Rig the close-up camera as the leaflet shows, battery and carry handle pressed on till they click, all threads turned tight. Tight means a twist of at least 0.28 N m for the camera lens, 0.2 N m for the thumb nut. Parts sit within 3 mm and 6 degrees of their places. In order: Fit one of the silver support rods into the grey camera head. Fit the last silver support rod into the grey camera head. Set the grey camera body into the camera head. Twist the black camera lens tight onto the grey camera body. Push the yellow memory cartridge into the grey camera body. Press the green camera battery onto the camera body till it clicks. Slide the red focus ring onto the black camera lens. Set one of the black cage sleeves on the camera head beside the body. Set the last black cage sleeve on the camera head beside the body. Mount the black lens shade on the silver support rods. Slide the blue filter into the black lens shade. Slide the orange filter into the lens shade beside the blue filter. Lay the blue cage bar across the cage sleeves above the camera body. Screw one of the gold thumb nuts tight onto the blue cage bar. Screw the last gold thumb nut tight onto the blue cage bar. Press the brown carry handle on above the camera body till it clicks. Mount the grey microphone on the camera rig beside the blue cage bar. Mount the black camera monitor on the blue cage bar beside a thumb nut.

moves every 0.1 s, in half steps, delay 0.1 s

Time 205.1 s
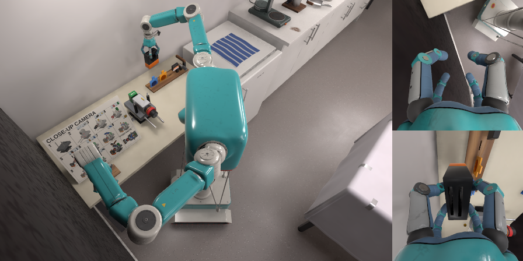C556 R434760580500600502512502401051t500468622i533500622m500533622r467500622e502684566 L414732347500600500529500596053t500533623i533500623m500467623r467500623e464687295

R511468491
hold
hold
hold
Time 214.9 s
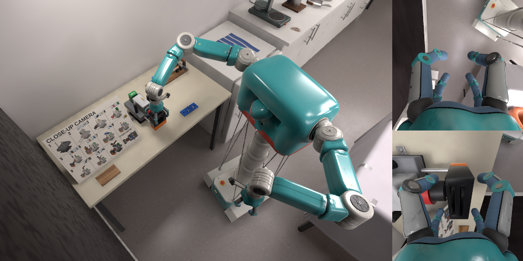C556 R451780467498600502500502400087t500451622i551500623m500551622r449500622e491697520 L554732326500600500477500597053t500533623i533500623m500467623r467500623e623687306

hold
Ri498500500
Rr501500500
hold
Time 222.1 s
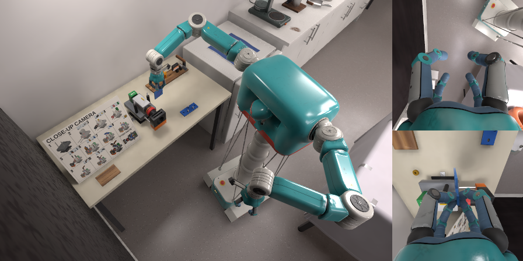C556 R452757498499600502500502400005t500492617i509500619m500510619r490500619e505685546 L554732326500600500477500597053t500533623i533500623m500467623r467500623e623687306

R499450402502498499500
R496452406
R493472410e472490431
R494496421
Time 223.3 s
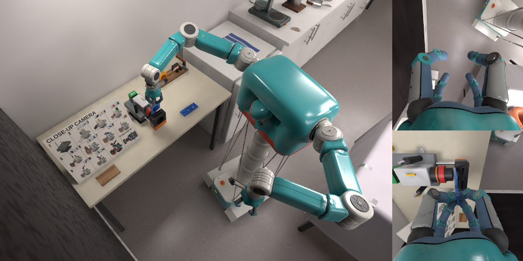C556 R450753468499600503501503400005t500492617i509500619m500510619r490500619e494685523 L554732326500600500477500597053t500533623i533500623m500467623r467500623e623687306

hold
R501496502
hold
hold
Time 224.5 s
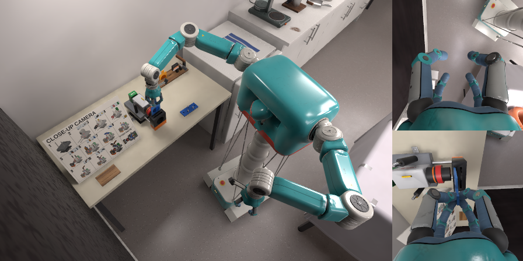C556 R450754468501600496496496400005t500492617i509500619m500510619r490500619e494687525 L554732326500600500477500597053t500533623i533500623m500467623r467500623e623687306

hold
hold
hold
hold
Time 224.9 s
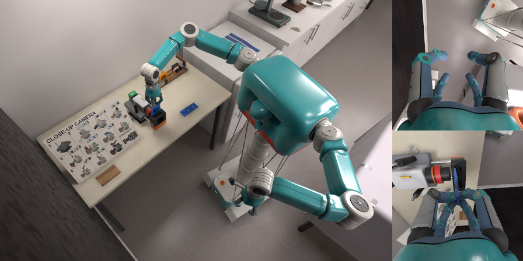C556 R450754468501600496496496400005t500492617i509500619m500510619r490500619e494687525 L554732326500600500477500597053t500533623i533500623m500467623r467500623e623687306

R502502499498500501500
R502506499498500499500
R502508501
R501508502
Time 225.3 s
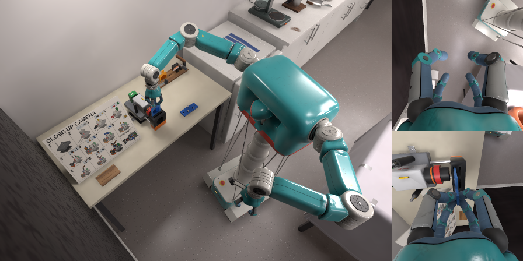C556 R450755468501600494496494400005t500492617i509500619m500510619r490500619e494687526 L554732326500600500477500597053t500533623i533500623m500467623r467500623e623687306

R502506501
hold
hold
hold
R500506500
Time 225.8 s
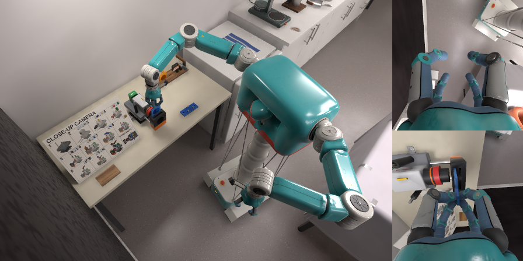C556 R450757468501600494496495400005t500492617i509500619m500510619r490500619e494688526 L554732326500600500477500597053t500533623i533500623m500467623r467500623e623687306

R500516500
R501526502
R502530501
R502532501
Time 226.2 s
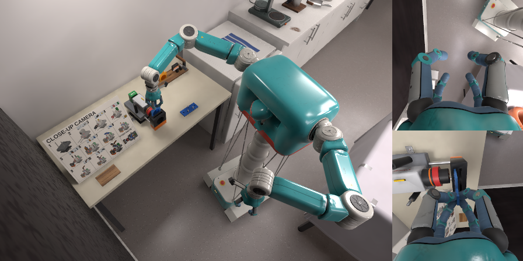C556 R450760468501600494496494400005t500492617i509500619m500510619r490500619e494690525 L554732326500600500477500597053t500533623i533500623m500467623r467500623e623687306

R501532502
R501530502
R501528502e499506496
R501520502
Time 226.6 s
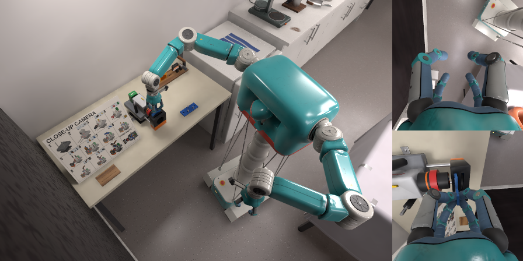C556 R450768468502600494496495400005t500492617i509500619m500510619r490500619e493693525 L554732326500600500477500597053t500533623i533500623m500467623r467500623e623687306

R502514499
hold
R502500501
hold
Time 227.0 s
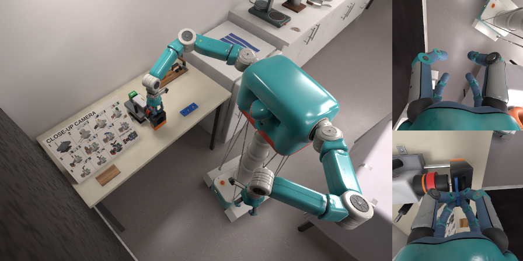C556 R450772468501600494496495400004t500492617i509500619m500510619r490500619e493694524 L554732326500600500477500597053t500533623i533500623m500467623r467500623e623687306

hold
Rt500502496i482500484m500481483r519500483
Rt500483501i511500499m500511499r489500499
Rt500478501
Rt500476501i511500498m500511498r489500498
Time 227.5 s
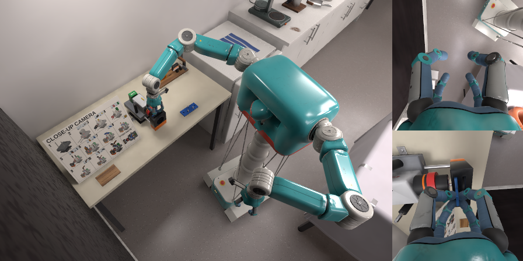C556 R450772468501600494496495400015t500483617i511500616m500512617r487500617e493694524 L554732326500600500477500597053t500533623i533500623m500467623r467500623e623687306

Rt500495502i514500501m500514500r486500500
Rt500507503i507500504m500507503r494500503
R501498502t500510504i501500505m500501505r500500505
Ri497500504m500496504r504500504
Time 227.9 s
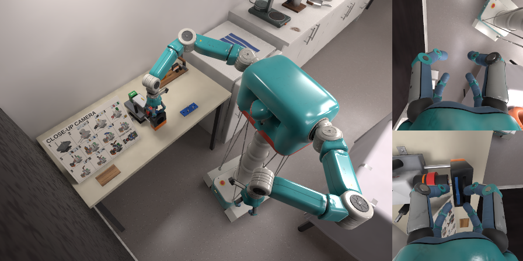C556 R450772468501600494496495400037t500474621i525500619m500525619r475500619e493694524 L554732326500600500477500597053t500533623i533500623m500467623r467500623e623687306

Ri497500503m500497503r503500503
Rt500501501
Rm500499501
hold
R502494501
R502474501
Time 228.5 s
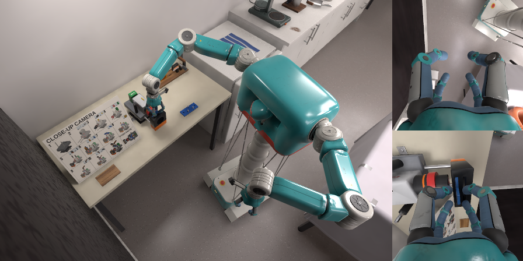C556 R450772468501600494496495400030t500478623i522500623m500522623r478500623e493694524 L554732326500600500477500597053t500533623i533500623m500467623r467500623e623687306

R502454506
R500446523
R503450545
R503466574
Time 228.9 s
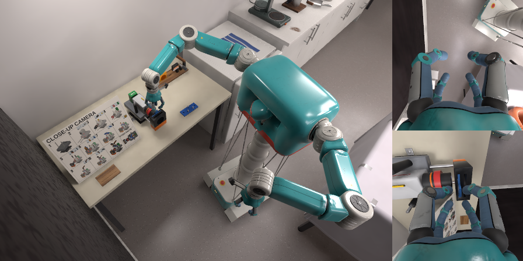C556 R449763471501600494496495400030t500479623i521500623m500522623r478500623e494691526 L554732326500600500477500597053t500533623i533500623m500467623r467500623e623687306

R502480595502498501500
R503492605
R504500607e539490562
R503504605e539490555
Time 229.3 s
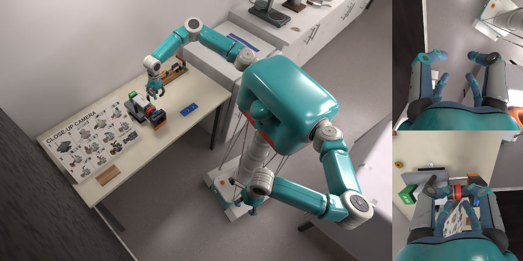C556 R450760494501600495496496400030t500479623i521500623m500522623r478500623e502688542 L554732326500600500477500597053t500533623i533500623m500467623r467500623e623687306

R503504605502498499500
R504508607
R504510607502498501500
R503510605502498501500
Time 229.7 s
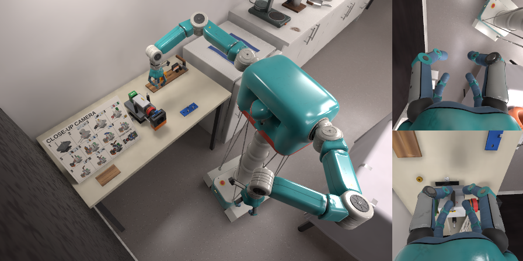C556 R450762517501600497498497400030t500479623i521500623m500522623r478500623e510687553 L554732326500600500477500597053t500533623i533500623m500467623r467500623e623687306

R503510605
R503512603504498501500
R501514604
R501516604
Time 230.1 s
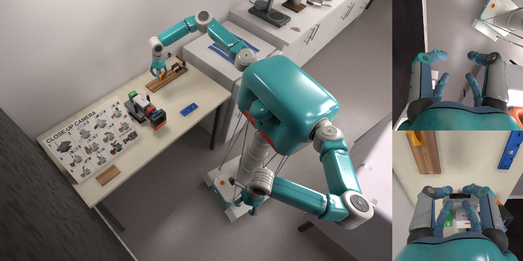C556 R451765539501600499499499400030t500479623i521500623m500522623r478500623e516687558 L554732326500600500477500597053t500533623i533500623m500467623r467500623e623687306

R503518605
R505522603502498501500
R502526601
R502534595
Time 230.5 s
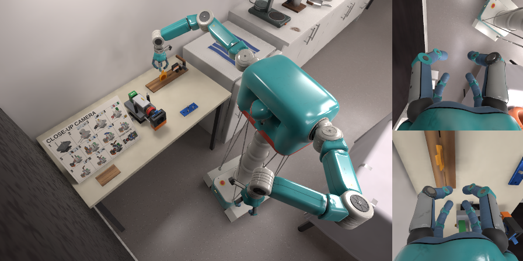C556 R451770561501600500500500400030t500479623i521500623m500522623r478500623e518689561 L554732326500600500477500597053t500533623i533500623m500467623r467500623e623687306

R502544585502500499500
R502550558e477526486
R501548527e484524488
R500526506e490514493
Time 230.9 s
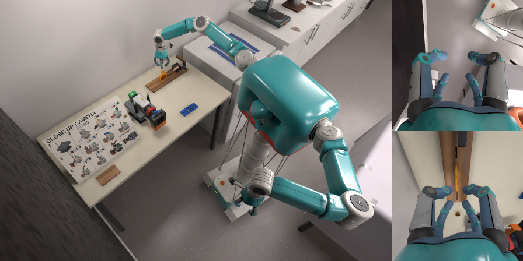C556 R451781574501600500500500400030t500479623i521500623m500522623r478500623e514695559 L554732326500600500477500597053t500533623i533500623m500467623r467500623e623687306

hold
R500498500501500502500
hold
R502498501
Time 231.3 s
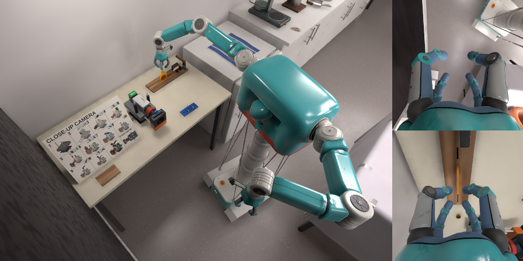C556 R451782574500600501500501400030t500479623i521500623m500522623r478500623e514695558 L554732326500600500477500597053t500533623i533500623m500467623r467500623e623687306

R502500501
R502512499
R501524498
R502530499502498499500
R502530499
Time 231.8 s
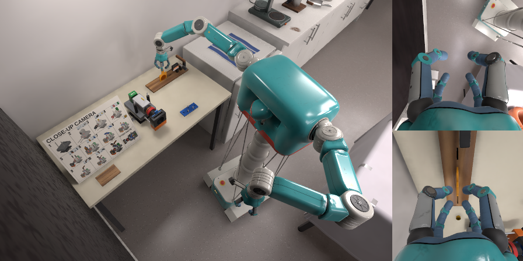C556 R452785574501600501500501400030t500479623i521500623m500522623r478500623e513697558 L554732326500600500477500597053t500533623i533500623m500467623r467500623e623687306

R502528499
R501524502
R501514502
hold
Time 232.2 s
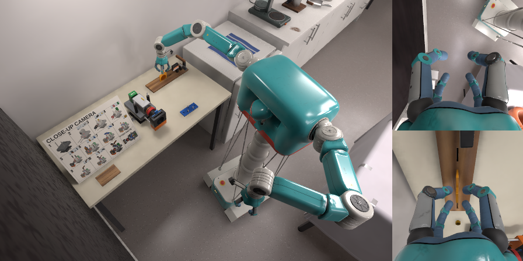C556 R452792574501600502501502400030t500479623i521500623m500522623r478500623e511701557 L554732326500600500477500597053t500533623i533500623m500467623r467500623e623687306

R502498499
hold
hold
hold
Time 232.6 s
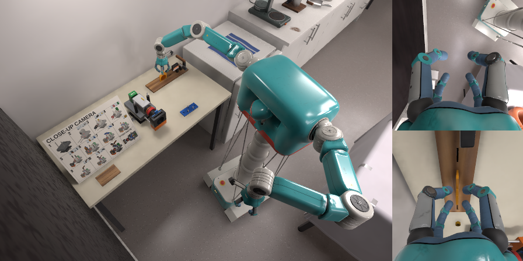C556 R452792574501600502501502400030t500479623i521500623m500522623r478500623e511701557 L554732326500600500477500597053t500533623i533500623m500467623r467500623e623687306

Rt500505500i495500500m500495500r504500500
hold
Rt500505500i495500500m500495500r504500500
Rt500505500i495500500m500495500r505500500
Rt500505500i495500500m500495500
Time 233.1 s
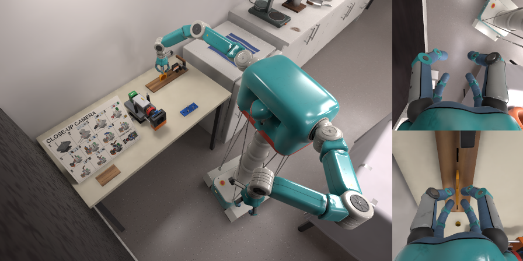C556 R452792574501600502501502400018t500485623i516500623m500516623r482500623e511701557 L554732326500600500477500597053t500533623i533500623m500467623r467500623e623687306

Rt500505500i495500500m500495500r505500500
Rt500505500i495500500m500495500r505500500
Rt500505500i494500500m500495500r505500500
Rt500500499i499500500r505500500
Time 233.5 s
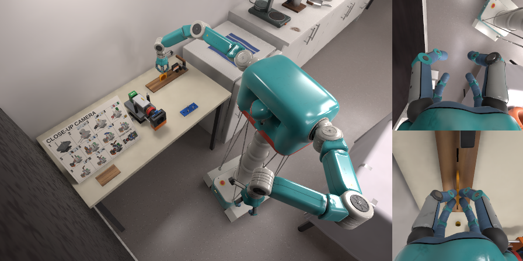C556 R452792574501600502501502400009t500489624i512500624m500512624r487500623e511701557 L554732326500600500477500597053t500533623i533500623m500467623r467500623e623687306

Rt500499499i500500499m500499499r505500500
Rt500510494i486500492m500486492r512500493
Rt500527482i465500471m500466472r532500473
Rt500536468i455500448m500456448r542500449
Rt500536463i456500440m500456440r542500442
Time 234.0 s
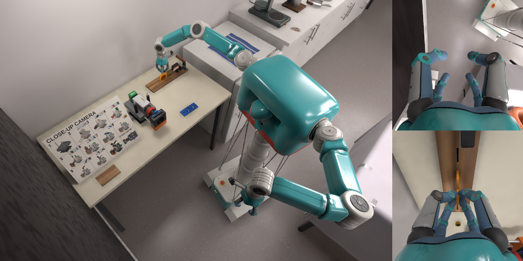C556 R452792574501600502501501400004t500492622i509500623m500509623r491500622e511701557 L554732326500600500477500597053t500533623i533500623m500467623r467500623e623687306

hold
Rt500535464i456500441
hold
hold
R500472500
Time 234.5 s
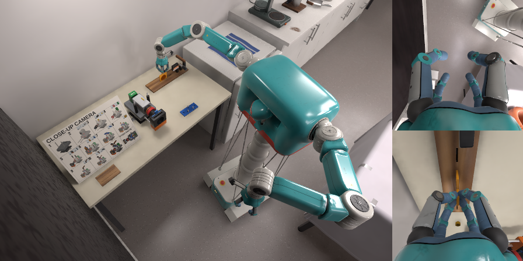C556 R452792574501600501501501400003t500493622i509500622m500509623r491500622e511701557 L554732326500600500477500597053t500533623i533500623m500467623r467500623e623687306

R500446494
R500428473501500502500
R503424445
R502432420
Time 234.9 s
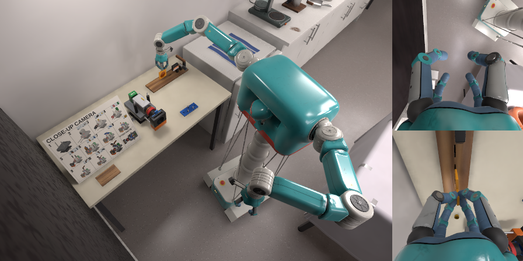C556 R452779568500600501501501400003t500493622i509500622m500509623r492500622e516692559 L554732326500600500477500597053t500533623i533500623m500467623r467500623e623687306

R502444406
R504454397
R503458395
R503458395502500499500t500534466
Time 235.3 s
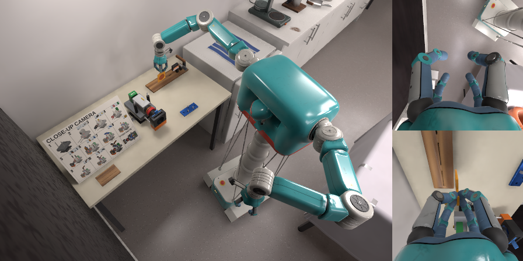C556 R452770549500600502501502400003t500493622i509500622m500509623r492500622e518688560 L554732326500600500477500597053t500533623i533500623m500467623r467500623e623687306

R503458393
R503460393e479488477
R503460395
R503458395500500500500
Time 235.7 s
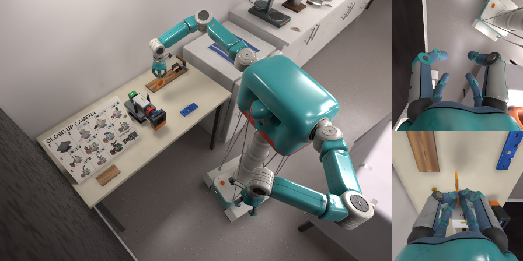C556 R452762527500600503501503400003t500493622i509500622m500509623r492500622e515686557 L554732326500600500477500597053t500533623i533500623m500467623r467500623e623687306

R503460395
R503458393501500502500
R503458393
R503460395
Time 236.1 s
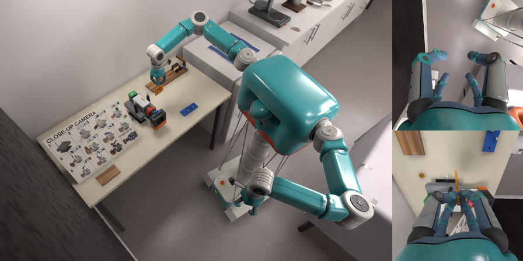C556 R452754504499600503501503400003t500493622i509500622m500509623r492500622e508685549 L554732326500600500477500597053t500533623i533500623m500467623r467500623e623687306

R503460395e464488440
R501462396500500500500r541500441e464486431
R503464395e464490427
R503486401e467500428
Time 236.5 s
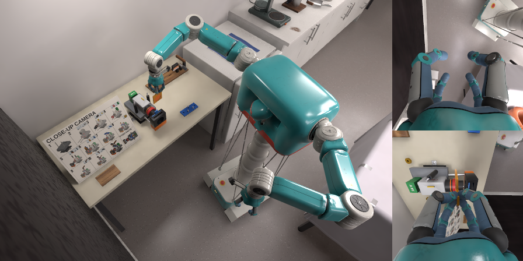C556 R452746481499600504501504400003t500493622i509500622m500509623r492500622e500683536 L554732326500600500477500597053t500533623i533500623m500467623r467500623e623687306

R503512416e470508432
R502532448
R500536479
R501524498500500500500
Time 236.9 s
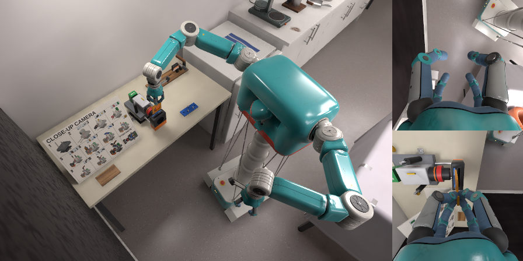C556 R453749466499600504500504400003t500493622i509500622m500509623r492500622e494684523 L554732326500600500477500597053t500533623i533500623m500467623r467500623e623687306

hold
hold
hold
R502500501498500499500
R502502499495502497500t501534467m500456439
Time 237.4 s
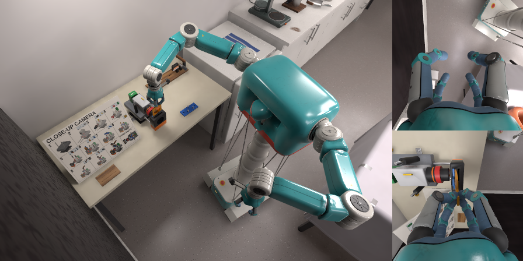C556 R453752466499600504501504400003t500493622i509500622m500509623r492500622e494685523 L554732326500600500477500597053t500533623i533500623m500467623r467500623e623687306

R502504499494504495500
R502504499494504495500
R502502499
hold
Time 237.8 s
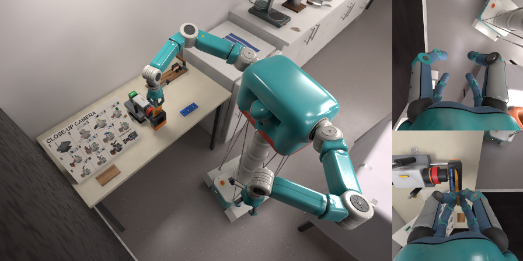C556 R453753465502600500499500400003t500493622i509500622m500509623r492500622e494686523 L554732326500600500477500597053t500533623i533500623m500467623r467500623e623687306

hold
hold
R502500501498502501500
R503504503
R501510504498502499500
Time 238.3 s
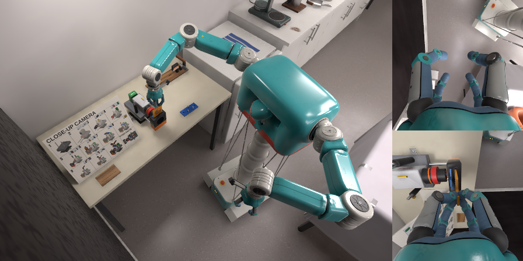C556 R453753465502600499498499400003t500493622i509500622m500509623r492500622e494687523 L554732326500600500477500597053t500533623i533500623m500467623r467500623e623687306

R501510502t501533468r541500440
R500506500
hold
hold
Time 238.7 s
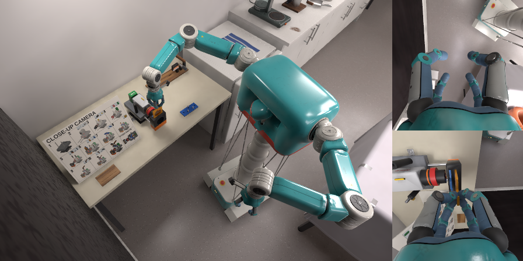C556 R453756465503600498497498400003t500493622i509500622m500509623r492500622e494688524 L554732326500600500477500597053t500533623i533500623m500467623r467500623e623687306

hold
R502498501
R502508501
R502518501501500502500
R502528501
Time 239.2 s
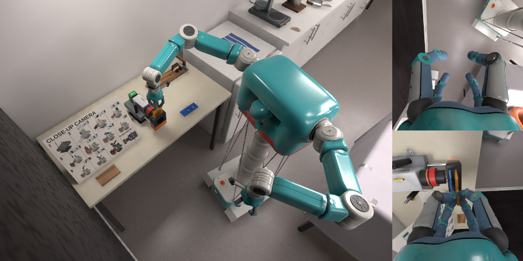C556 R453758465502600498497498400003t500493622i509500622m500509623r492500622e493689524 L554732326500600500477500597053t500533623i533500623m500467623r467500623e623687306

R501532502
R501532502
R501530502t501533469i456501442m501456438r541501439
R501524502
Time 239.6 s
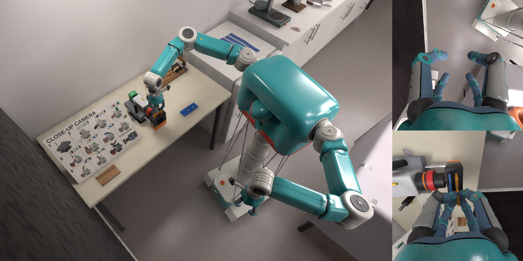C556 R453765466502600498497499400003t500493622i509500622m500509623r492500622e493691523 L554732326500600500477500597053t500533623i533500623m500467623r467500623e623687306

R501518502
hold
hold
hold
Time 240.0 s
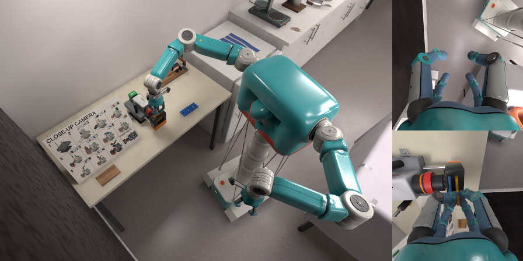C556 R453768466502600498497499400003t500493622i509500622m500509623r492500622e492693523 L554732326500600500477500597053t500533623i533500623m500467623r467500623e623687306

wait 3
Rt500516487i467501469m501466466r532501467
Rt500492497i495501493m501492492r504500493
R502498501t500485496i511500500m500511500r489500500
Rt500485495i511500499m500511499r489500499
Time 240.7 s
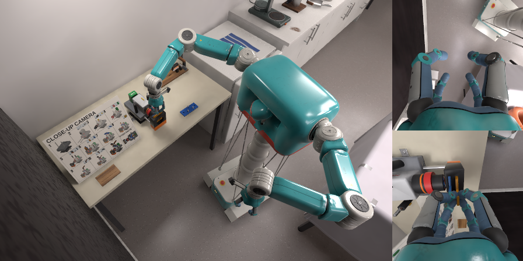C556 R453768466502600499497499400005t500491621i509500622m500509622r491500621e492693523 L554732326500600500477500597053t500533623i533500623m500467623r467500623e623687306

Rt500484497i511500499m500511499r489500498
Rt500498503i510500501m500509501r486500500
Rt500505505i504500502m500503502r490500502
Rt500507505i501500502m500500502r499500503
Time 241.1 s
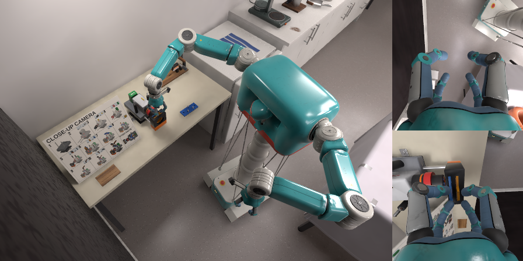C556 R453768466502600498497499400033t500474617i520500620m500520620r479500619e492693523 L554732326500600500477500597053t500533623i533500623m500467623r467500623e623687306

Rt500504503i498500502r504500503
Rm500498501r506500502
Rt500500501
Rr506500500
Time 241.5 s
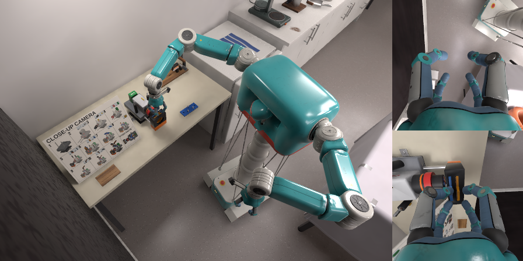C556 R453768466502600498497499400027t500481623i521500623m500521623r477500623e492693523 L554732326500600500477500597053t500533623i533500623m500467623r467500623e623687306

Rr507500499
Rr508500499
Rr508500498
Rr507500497
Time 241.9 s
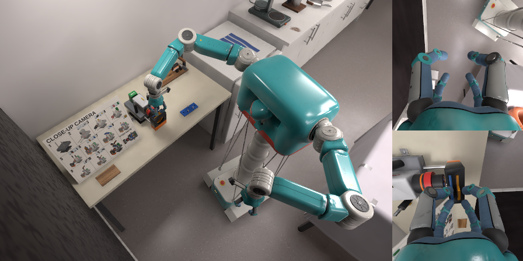C556 R453768466502600498497498400026t500480623i520500623m500520623r481500624e492693523 L554732326500600500477500597053t500533623i533500623m500467623r467500623e623687306

Rr504500497
hold
Rr497500501
R502484501r499500501
